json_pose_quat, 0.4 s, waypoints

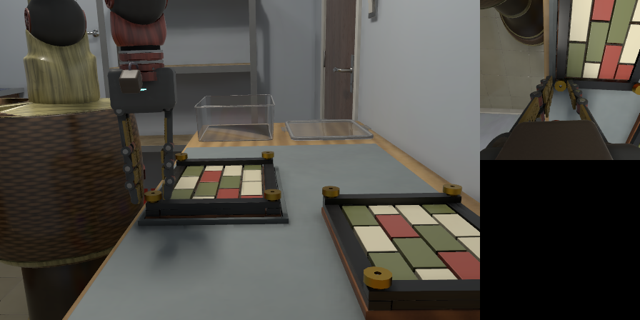R 185 -467 69, 0 0 -100, 98 -22 0, 33. Camera 140 -1132 268, 26 93 -24, 96 -28 -3
{"arm": {"position": [0.185, -0.467, 0.069], "rotation": [0.002, 0.782, 0.624, -0.001], "gripper": 0.033}}

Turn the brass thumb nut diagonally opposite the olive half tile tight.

{"arm": {"position": [0.186, -0.468, 0.069], "rotation": [0.001, 0.670, 0.742, 0.000]}}
